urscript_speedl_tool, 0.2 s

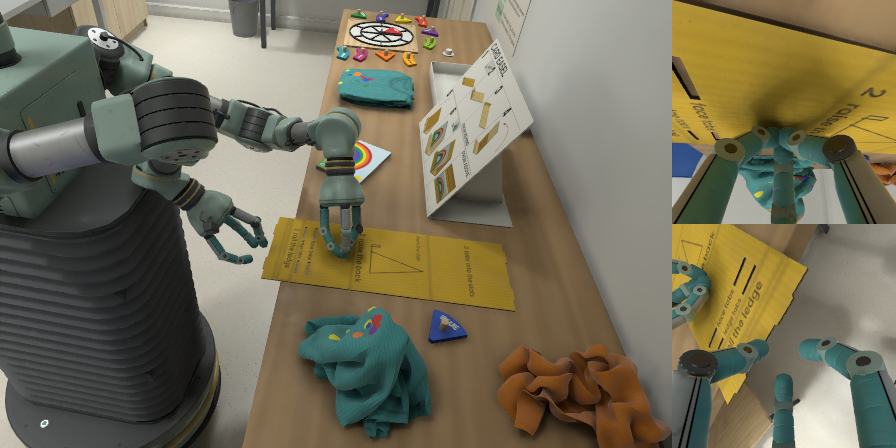R -122 687 686, 70 71 -8, -70 71 8, 32, tips 0 -24 147, 21 12 147, -21 12 147. L 60 676 679, 9 78 -61, 80 31 51, 0, tips 0 2 144, 3 -7 147, -7 -4 148. Base. Camera 693, 4 67 74, 100 -7 0

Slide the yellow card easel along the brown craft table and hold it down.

speedl(in_tool([-0.001, 0.001, -0.003, 0.00, 0.00, 0.00]), a=5) # right
rq_move(197) # right
set_thumb([0.000, 0.000, 0.000]) # right
set_index([0.000, 0.000, 0.000]) # right
set_middle([0.000, 0.000, 0.000]) # right
speedl(in_tool([0.023, 0.012, 0.022, 0.00, 0.00, 0.00]), a=5) # left
rq_move(194) # left
set_thumb([0.000, 0.005, 0.001]) # left
set_index([-0.005, 0.002, -0.004]) # left
set_middle([0.000, 0.000, 0.000]) # left
set_base([0.000, 0.000, 0.00])
